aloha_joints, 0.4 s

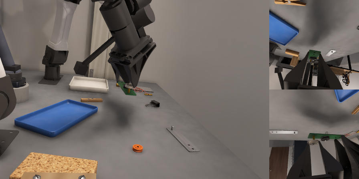R joints 33 -14 125 30 89 0, 334 -119 875, 53 37 -77, -55 83 2, 27. L joints 43 13 100 38 64 -34, 327 -21 859, 3 -62 -78, 100 9 -3, 29. Camera 240 -649 993, 19 95 -24, 98 -16 14
[0.753, 0.222, 1.741, 0.658, 1.120, -0.595, 0.38, 0.571, -0.247, 2.177, 0.518, 1.547, -0.002, 0.36]

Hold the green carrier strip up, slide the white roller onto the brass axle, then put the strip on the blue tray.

[0.753, 0.222, 1.741, 0.658, 1.120, -0.595, 0.32, 0.571, -0.240, 2.177, 0.518, 1.541, 0.006, 0.29]
